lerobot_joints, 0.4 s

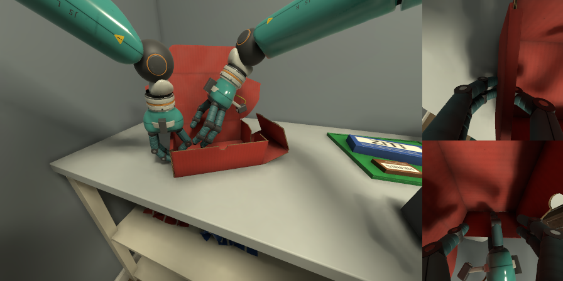R joints 95 29 -94 56 -43 57 11, 550 39 910, -11 55 -83, -96 -28 -6, 83, tips 0 -51 146, 12 50 147, -12 49 146. L joints 103 37 -114 82 -81 52 -14, 531 117 842, 14 4 -99, 22 -98 -1, 3, tips 0 22 142, 12 3 144, -12 3 143. Torso joints 483. Base. Head 0 28. Camera 198 0 1068, 88 0 -47, 0 -100 0
{"right_j1.pos": 94.7, "right_j2.pos": 29.4, "right_j3.pos": -94.3, "right_j4.pos": 55.9, "right_j5.pos": -42.9, "right_j6.pos": 57.4, "right_j7.pos": 11.4, "right_grip.pos": 66, "right_thumb_x.pos": 0.0, "right_thumb_y.pos": -50.9, "right_thumb_z.pos": 145.6, "right_index_x.pos": 11.5, "right_index_y.pos": 49.8, "right_index_z.pos": 146.7, "right_middle_x.pos": -11.5, "right_middle_y.pos": 49.4, "right_middle_z.pos": 146.4, "left_j1.pos": 103.5, "left_j2.pos": 37.3, "left_j3.pos": -114.3, "left_j4.pos": 82.4, "left_j5.pos": -81.3, "left_j6.pos": 52.3, "left_j7.pos": -14.3, "left_grip.pos": 2, "left_thumb_x.pos": 0.0, "left_thumb_y.pos": 22.5, "left_thumb_z.pos": 142.5, "left_index_x.pos": 11.5, "left_index_y.pos": 2.8, "left_index_z.pos": 144.0, "left_middle_x.pos": -11.5, "left_middle_y.pos": 2.8, "left_middle_z.pos": 142.8, "t1.pos": 483.3, "forward.pos": 0.0, "left.pos": 0.0, "turn_left.pos": 0.0, "pan.pos": 0.1, "tilt.pos": 27.9}

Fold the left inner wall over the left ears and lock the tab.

{"right_j1.pos": 94.2, "right_j2.pos": 29.5, "right_j3.pos": -92.9, "right_j4.pos": 56.0, "right_j5.pos": -42.0, "right_j6.pos": 57.3, "right_j7.pos": 10.2, "right_grip.pos": 67, "right_thumb_x.pos": 0.0, "right_thumb_y.pos": -51.1, "right_thumb_z.pos": 144.7, "right_index_x.pos": 11.5, "right_index_y.pos": 50.1, "right_index_z.pos": 147.0, "right_middle_x.pos": -11.5, "right_middle_y.pos": 50.3, "right_middle_z.pos": 146.8, "left_j1.pos": 102.6, "left_j2.pos": 36.3, "left_j3.pos": -114.8, "left_j4.pos": 81.4, "left_j5.pos": -81.5, "left_j6.pos": 52.4, "left_j7.pos": -14.6, "left_grip.pos": 0, "left_thumb_x.pos": 0.0, "left_thumb_y.pos": -5.8, "left_thumb_z.pos": 130.0, "left_index_x.pos": 11.5, "left_index_y.pos": 23.4, "left_index_z.pos": 131.0, "left_middle_x.pos": -11.5, "left_middle_y.pos": 20.4, "left_middle_z.pos": 132.0, "t1.pos": 482.2, "forward.pos": 0.0, "left.pos": 0.0, "turn_left.pos": 0.0, "pan.pos": 0.1, "tilt.pos": 27.9}
